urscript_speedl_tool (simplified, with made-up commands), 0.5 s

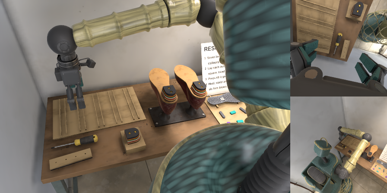R -233 540 581, 0 100 1, 27 1 -96, 112. Base. Camera 822, 2 67 74, 100 -3 0

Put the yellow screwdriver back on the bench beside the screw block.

halt
